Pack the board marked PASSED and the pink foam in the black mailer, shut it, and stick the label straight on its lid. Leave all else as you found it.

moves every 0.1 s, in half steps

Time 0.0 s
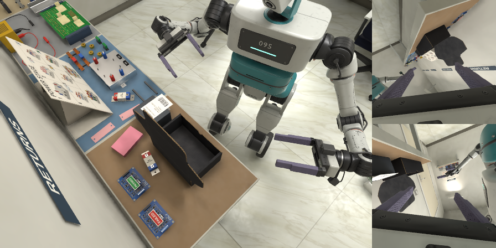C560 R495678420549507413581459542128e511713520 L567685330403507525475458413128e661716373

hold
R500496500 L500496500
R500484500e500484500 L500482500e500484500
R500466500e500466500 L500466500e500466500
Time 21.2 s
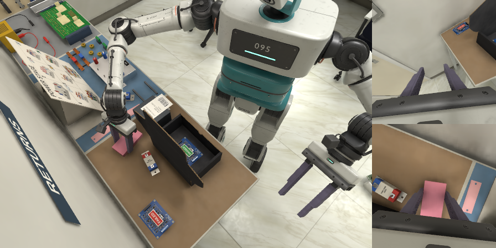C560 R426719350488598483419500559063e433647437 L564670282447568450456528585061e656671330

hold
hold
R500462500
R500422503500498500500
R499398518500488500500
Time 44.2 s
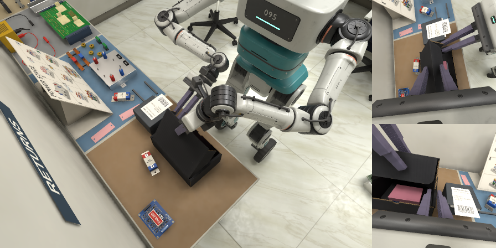C560 R482695370435549442433500574018e473659463 L489678347459589519574520565036e585650337

R518492551505492513500 L508516506493500510500
R494492559510484525507 L513524511485500517500e548530483
R471492559514478536500 L515532514480500524500e563542484
R461492552517476539500 L517538515478500527500
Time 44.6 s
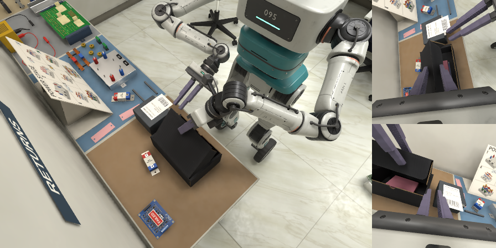C560 R481693382434541437427483566024e469655472 L491682350447584510570537562036e595656334

R472496531512484526500 L516540512477500524500
L513538511478500523500
R498500499 L510534507483500521500
L506530505487500518500
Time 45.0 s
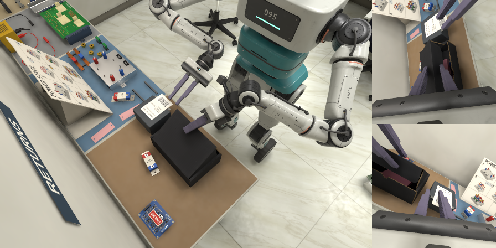C560 R478692386434537434425471559025e467652479 L494689352432573497560558554036e608666334

L505524503489500514500
L504520502492500507524
L505514503508502488500
L510508507524502469500
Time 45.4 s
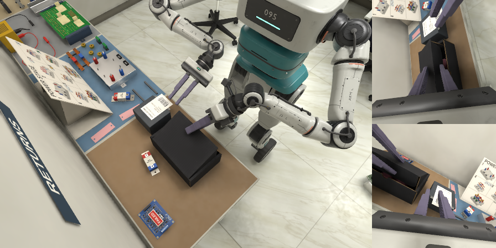C560 R478692386434537434425471559025e467652478 L496693353429571495559562552036e611669334

L513504511532502460500
L515502514532502462500
L509498509519500478500
hold
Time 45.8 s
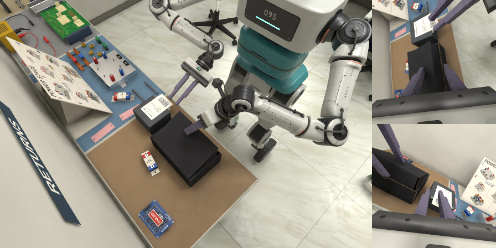C560 R478692386434537435425471559025e467652478 L498693355449585512571535561060e602663334

hold
hold
hold
hold
R496500509507486521500 L502514501
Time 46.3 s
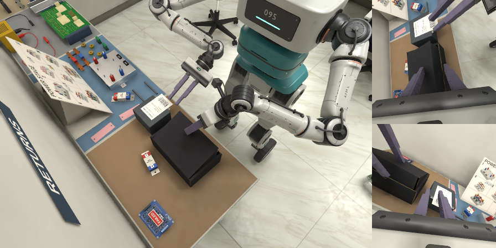C560 R478692386434536434425469558025e467652478 L498693355448585512571535561060e602663334

R492500521516472541500 L504524502
R492500525518468546500e489470546 L505530503
R493502523518468546500 L504530502
R493502523518470546500e496482560 L502530501
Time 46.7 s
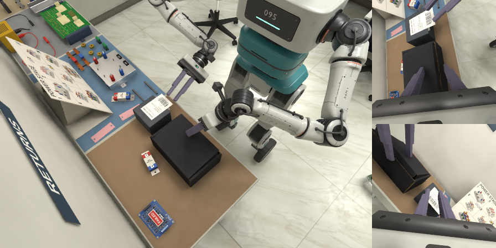C560 R476693392441523423431436533025e465647488 L499699356449585512571534561060e604665335

R495502524518470546500e504500580 L502526501
R496504522519468547500e513508593 L500522500
R496508522519468547500e517502588 L500516500
R497514521518470546500e519500580 L500510500
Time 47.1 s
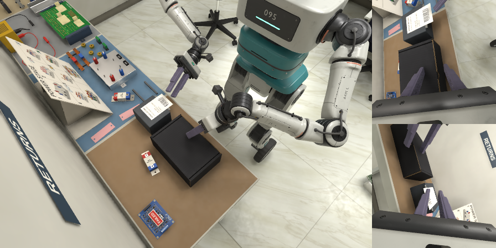C560 R475694397454516413454412508025e467647506 L499702356448585512571535561060e605667335

R498522519518468546500e519494567 L500502500
R498532517518468546500e518496551 L500484500
R500540513517470544500e514500536 L500464500
R501528507511482528500 L498444499
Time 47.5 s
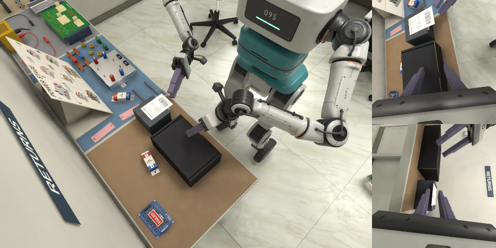C560 R475701400469515406486402489025e471646518 L500698356449585512571534561060e604666335

L500436500
L500440500
L500452500
L500472500
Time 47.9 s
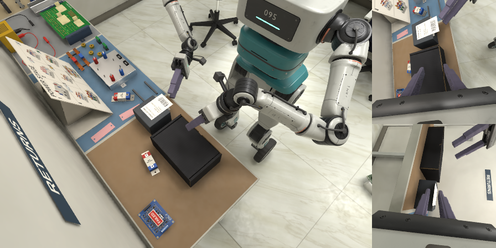C560 R475701400469515406487401488025e471646518 L500686356449585512571534561060e601660333

hold
L498500499
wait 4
R501498498
hold
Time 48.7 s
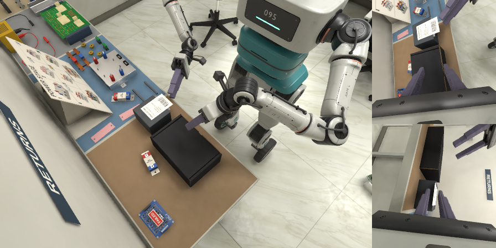C560 R475701400469515406487402488025e471646518 L499685356449585512571534561060e600660333

hold
hold
R486502489 L491486478500500500460
R475504479 L479474452500500500460
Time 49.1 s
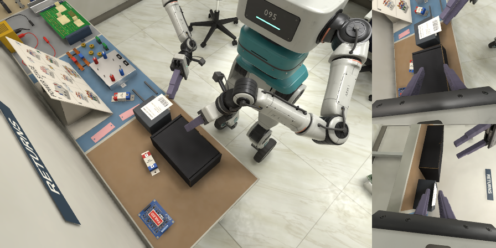C560 R473701398469515406487401489025e470646518 L498683353449585512571534561060e600659333

R474504476 L468472424500500500460
R480502482500500500475 L462478408
R489502490 L462486408
R495502497 L467494420499500502460
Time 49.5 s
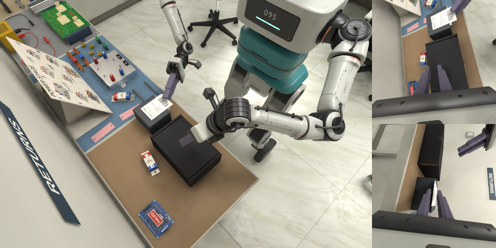C560 R469702395469515406487401488008e469647515 L490680334449585513572533561020e594652333

L481500453499500502478
L492500485
L497502496498498499500
hold
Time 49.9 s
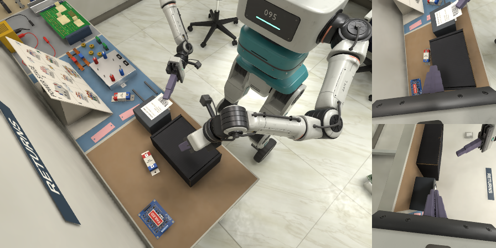C560 R469701395469514406488401489000e469647515 L488679330449585512572534561000e591650334

hold
hold
R505470504
R511432505
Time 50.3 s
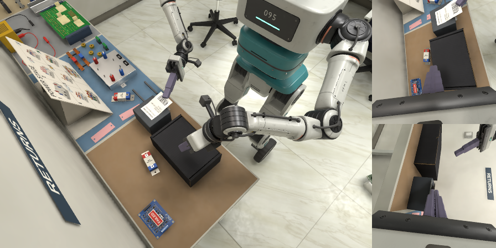C560 R470696395469515406487401489000e470645516 L488680330449585512571534561000e591650334

R522422495e502466519
R527436475
R537462442
R546482418
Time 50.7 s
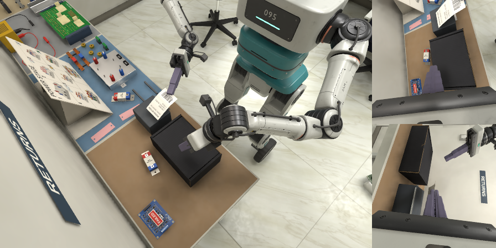C560 R477685386469515406487402488000e468641513 L488679330449585512571534561000e591650334

R555494404500502500500e473518367
R557498401e485520360
R558500399e499518364
R557500401500502500500e512518368
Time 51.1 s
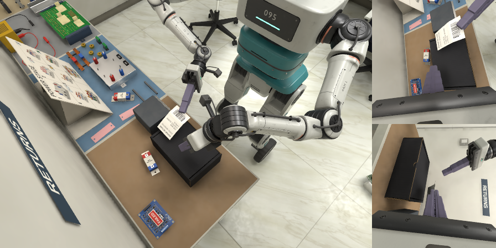C560 R488684367469515406487402488000e465645484 L488680330449585512571534561000e591650334

R558500402e524520376
R556500407e531518393
R534498443e521508437
R510498483
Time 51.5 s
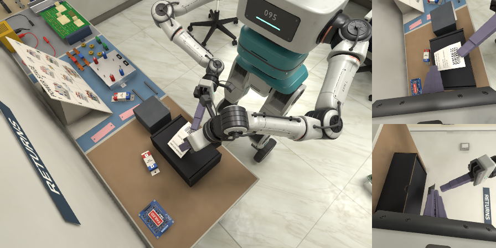C560 R499684348467515407487402488000e470649462 L488680330449585512571534561000e591650334

hold
hold
R502524501 L479512507
R502546501 L459526516
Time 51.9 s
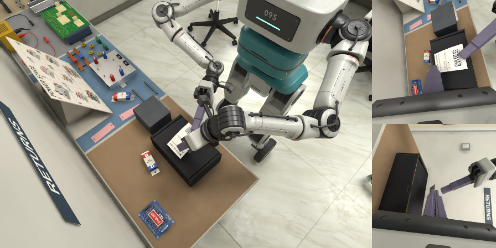C560 R499688349468515407487402488000e470650462 L485681331449585512571534561000e590650334

R499552502 L460538523
R499546502 L474544523
R502534501e506514496 L487550518
R503522499 L491552514
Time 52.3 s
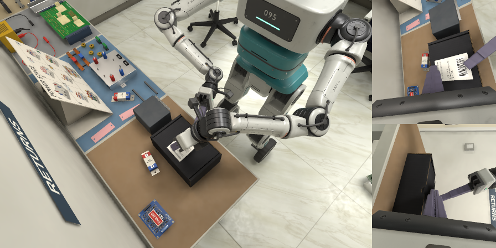C560 R499696349468515407487401489000e472656461 L480691335449585512571534561000e586654338

R500510500 L495544506
L499536502
L500526500
R500500500500500500510 L501520498
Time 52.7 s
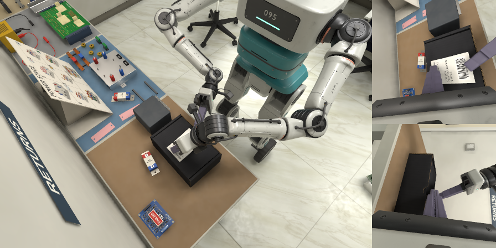C560 R499697349468515407487402489000e472656461 L480699336449585512571534561000e586658339

R500498500500500500509 L500512500
R500496500
R500496500
R501498503
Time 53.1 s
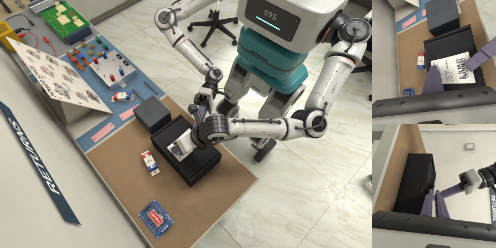C560 R499696349468515407487402489008e472656461 L480699336449585512571534561000e586659339

R505498513
R508496530 L500504500
R503494548 L504494502
R498494564 L511482510
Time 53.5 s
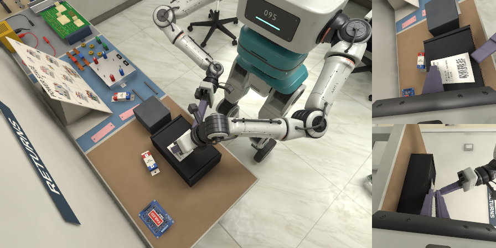C560 R500695357468515407487402488008e471656466 L480698336449585512571534561000e586659339

R484488574e478484565 L528482525e530502483
R473484574e477474571 L543494536
R481488544 L532514526
R493496514 L511526510
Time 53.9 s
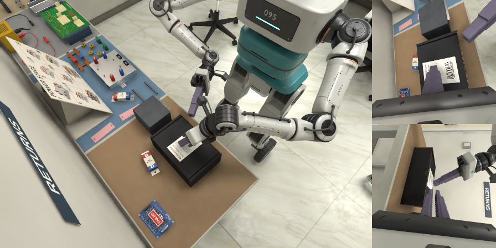C560 R496693370468515406487402488008e467652479 L487698342449585512571534561000e593661336

L502520501
L502504501
L505492503
L511480510
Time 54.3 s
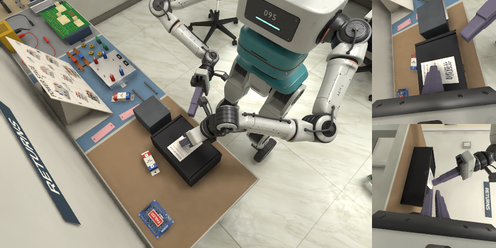C560 R496693370468515407487402489008e467653479 L488698343449585512571534561000e594661336

L526480524
L541494535
L532516526
L513528511
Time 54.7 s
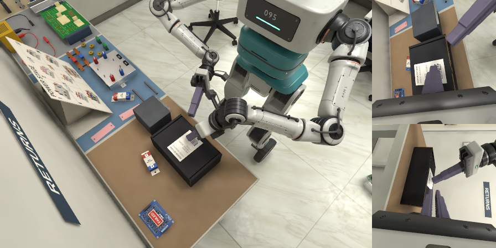C560 R496693370468515407487402489008e467653479 L494699348449585512571534561000e600663335

L502520501
hold
hold
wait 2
R476482531500500500540 L508468493500500500540
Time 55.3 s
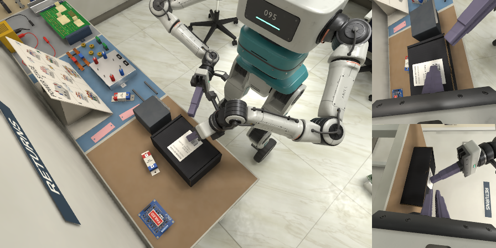C560 R496693370468515407487402489008e467653479 L494699348449585512571534561000e600664335

R454462562500500500540 L521432484500500500540
R447454574500500500540e489446615 L543426470500500500540
R447454572500500500540e502446616 L562444454500500500540
R448454571500500500522e516450623 L571454445500500500540
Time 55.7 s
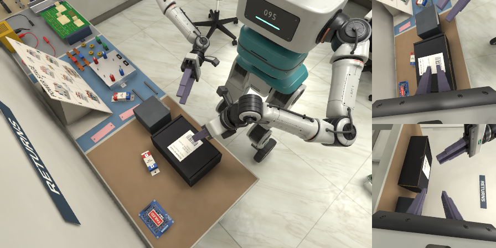C560 R485684384468515407487402488055e465642502 L503686342449585512571534562027e607659331

R452458568 L573456446500500500533
R470474543 L574454447
L569458449
R499500497 L542476467
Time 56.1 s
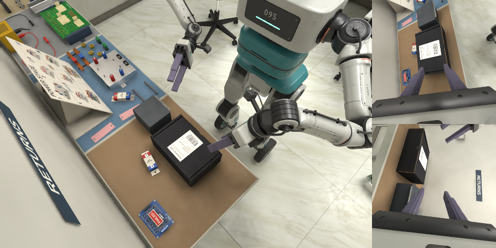C560 R479678394468516406487402488060e470637519 L519676330448585512571535562060e620654327

L514494489
hold
hold
hold
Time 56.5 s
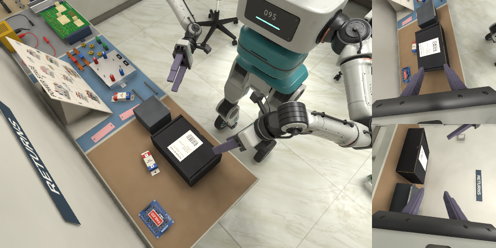C560 R478678394468515407487402488060e470637519 L521675329449585512571534562060e622653327

hold
hold
hold
hold
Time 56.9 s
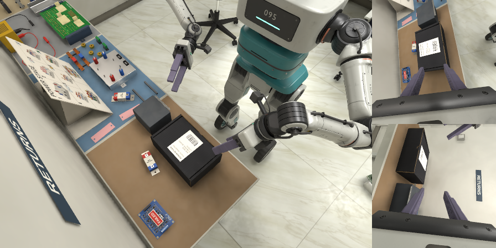C560 R478678394468515407487402488060e470637518 L521675329449585512571534562060e622653327

hold
hold
hold
hold
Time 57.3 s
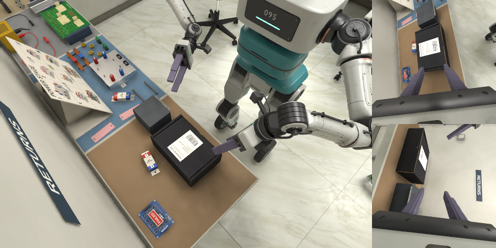C560 R478678394468515407487402488060e470637518 L521675329449585512571534562060e622653327

done
